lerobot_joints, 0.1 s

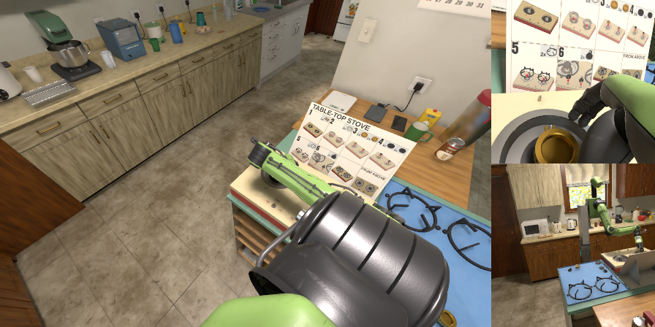R joints -2 41 95 -103 124, 374 -525 976, 20 -17 -97, -52 -85 4, 70, tips 15 4 124, 23 89 126, 7 90 126, -10 40 66. Torso joints 881. Base. Head -45 50. Camera 105 -55 1632, 46 -45 -77, -71 -71 0
{"j1.pos": -1.5, "j2.pos": 40.9, "j3.pos": 95.2, "j4.pos": -103.1, "j5.pos": 124.0, "grip.pos": 73, "thumb_x.pos": 15.4, "thumb_y.pos": 4.1, "thumb_z.pos": 124.4, "index_x.pos": 23.5, "index_y.pos": 89.3, "index_z.pos": 125.6, "middle_x.pos": 6.7, "middle_y.pos": 89.6, "middle_z.pos": 125.7, "ring_x.pos": -9.9, "ring_y.pos": 40.5, "ring_z.pos": 65.9, "t1.pos": 881.0, "forward.pos": 0.0, "left.pos": 0.0, "turn_left.pos": 0.0, "pan.pos": -44.9, "tilt.pos": 49.9}

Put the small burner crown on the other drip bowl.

{"j1.pos": -3.8, "j2.pos": 41.6, "j3.pos": 99.2, "j4.pos": -104.5, "j5.pos": 121.7, "grip.pos": 73, "thumb_x.pos": 15.5, "thumb_y.pos": 3.6, "thumb_z.pos": 124.4, "index_x.pos": 23.4, "index_y.pos": 89.3, "index_z.pos": 125.6, "middle_x.pos": 6.7, "middle_y.pos": 89.4, "middle_z.pos": 125.7, "ring_x.pos": -10.5, "ring_y.pos": 40.9, "ring_z.pos": 65.6, "t1.pos": 881.0, "forward.pos": 0.0, "left.pos": 0.0, "turn_left.pos": 0.0, "pan.pos": -44.8, "tilt.pos": 49.9}
